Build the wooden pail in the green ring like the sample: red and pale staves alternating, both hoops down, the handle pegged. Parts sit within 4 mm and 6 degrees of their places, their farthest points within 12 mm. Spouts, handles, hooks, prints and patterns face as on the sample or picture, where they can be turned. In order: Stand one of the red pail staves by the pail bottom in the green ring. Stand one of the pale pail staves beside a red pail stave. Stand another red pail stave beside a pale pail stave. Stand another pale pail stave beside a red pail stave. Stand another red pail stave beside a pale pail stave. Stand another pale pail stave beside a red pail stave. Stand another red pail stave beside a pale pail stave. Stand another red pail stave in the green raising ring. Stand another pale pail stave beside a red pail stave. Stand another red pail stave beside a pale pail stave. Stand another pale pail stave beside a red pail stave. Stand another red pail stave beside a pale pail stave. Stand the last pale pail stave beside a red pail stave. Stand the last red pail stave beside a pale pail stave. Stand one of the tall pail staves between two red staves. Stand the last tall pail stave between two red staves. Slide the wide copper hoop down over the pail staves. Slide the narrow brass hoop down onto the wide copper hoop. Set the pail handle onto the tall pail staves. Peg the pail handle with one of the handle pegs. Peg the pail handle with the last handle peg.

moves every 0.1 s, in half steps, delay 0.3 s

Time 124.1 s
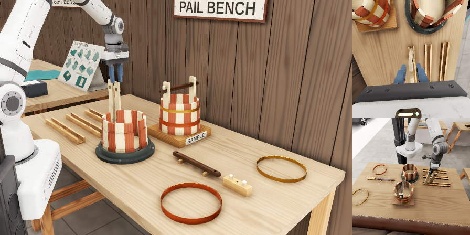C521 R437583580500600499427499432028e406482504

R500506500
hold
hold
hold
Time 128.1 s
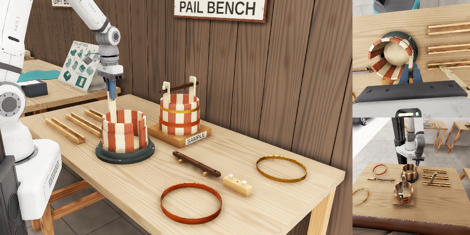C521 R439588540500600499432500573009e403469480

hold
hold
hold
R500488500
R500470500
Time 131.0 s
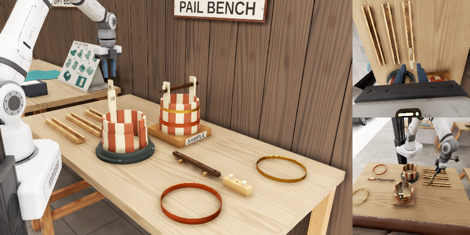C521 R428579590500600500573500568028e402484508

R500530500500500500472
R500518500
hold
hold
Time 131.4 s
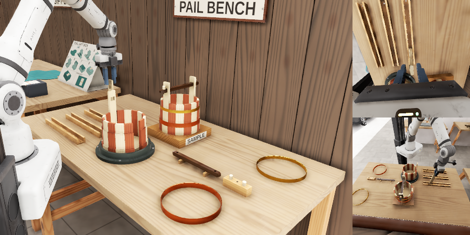C521 R428587590500600500573501568028e403487511

hold
hold
R500494500
R500476500
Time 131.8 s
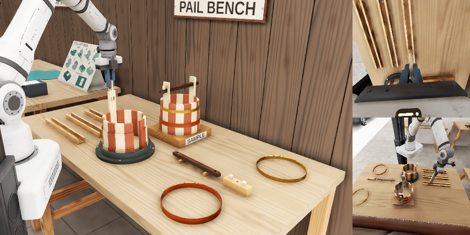C521 R428590590500600500573501568010e404487512

R502454496500498500500
R508436483500492500500
R518424466500484500500
R527410448500474500500
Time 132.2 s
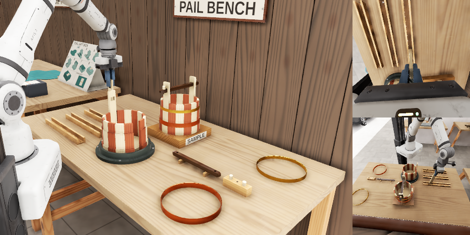C521 R428588590500600500573500568009e403487511

R535400433500466500500
R537396427500462500500
R539398425498462501500
R539404423497460499500
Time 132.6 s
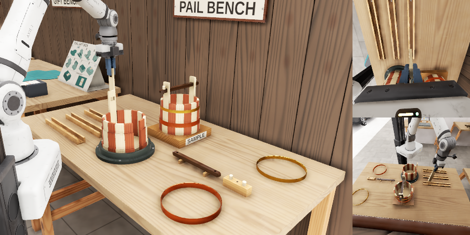C521 R430575585500600500567500574009e403480502

R545418417497458499500
R552452402499450498500
R557484391500444500500
R560506385498440501500
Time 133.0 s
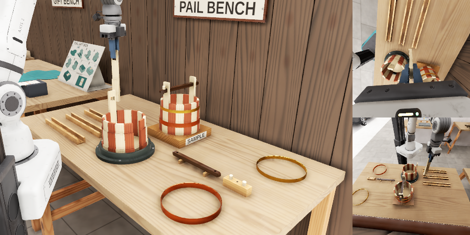C521 R439552568499600500541500591009e401471486

R561512384497440499500
R563514383497440499500
R561514384499440498500
R560516382499438498500
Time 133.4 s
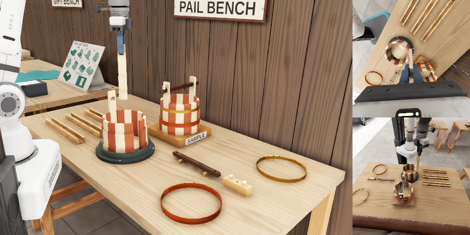C521 R451546547499600501504499600009e400466472

R560518385497440499500
R556524394497446499500
R549538411498454501500
R531566443500468500500
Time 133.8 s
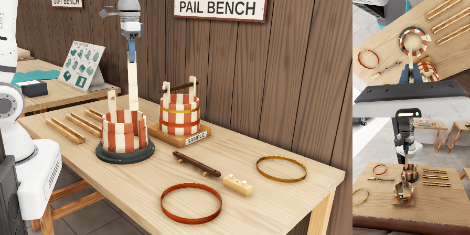C521 R462549526500600501467499594009e398464462

R515596473499484498500
R500608500499494498500
R487600516
R476570526
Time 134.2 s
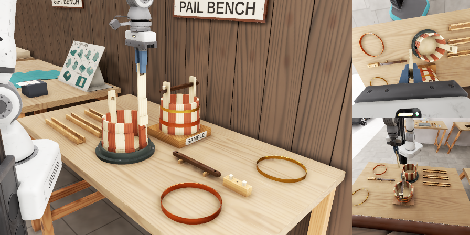C521 R473557504499600501434499575009e400464459

R473540528
R482514520
R493504507
hold
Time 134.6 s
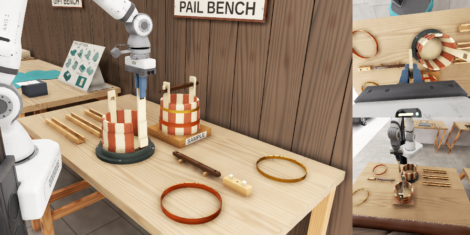C521 R471577506500600500432500573009e407466464

hold
R496510508
R490518514
R485516517503500501500
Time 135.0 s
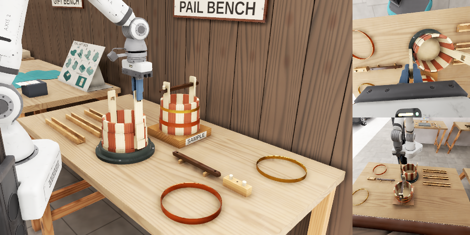C521 R469579509500600500432500573009e407466465

R485510517
R489516512
R494526506
R499530503
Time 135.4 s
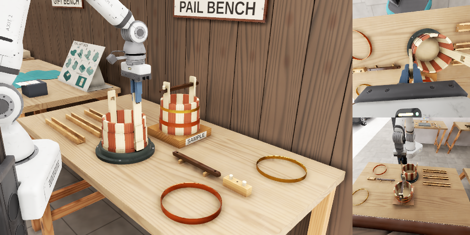C521 R467582511500600500432499573009e408467466

R500526500
R498516501
hold
hold
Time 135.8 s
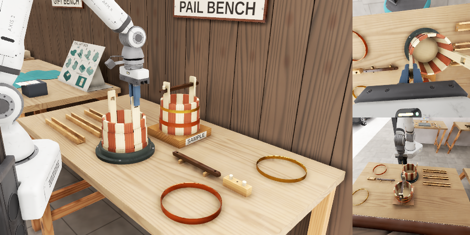C521 R466586513500600501432499573009e409468468

hold
R500500500500500500519
hold
hold
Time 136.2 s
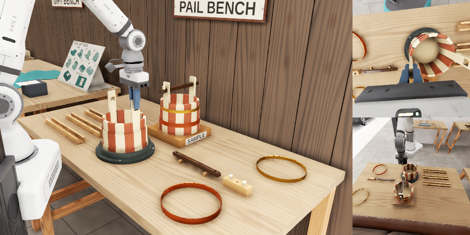C521 R465588513500600501432499573009e410468469

hold
hold
hold
R500488500
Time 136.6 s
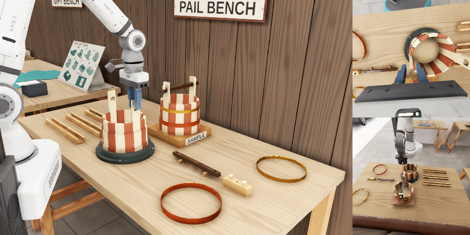C521 R465588513500600501432499573028e410468469

R500468500
R501446497
R503432493500500500497
R513442477498500501497
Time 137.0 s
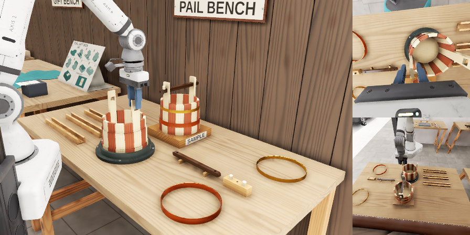C521 R465587513500600501432499573028e410468469

R526470453498498501497
R540502427
R551522408
R556532394
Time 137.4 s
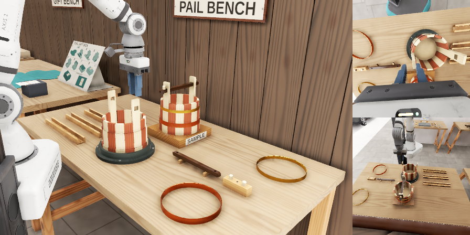C521 R467575509500600501432499573025e404466464

R560536392498498501500
R559544395
R557554399499498498500
R549574411499498498500
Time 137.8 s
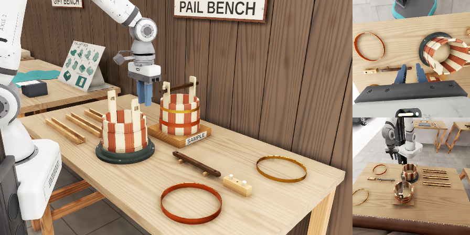C521 R478579490499600501431499573025e408466460

R538596431
R530612448497498499500
R527618455
R524616457499498498500
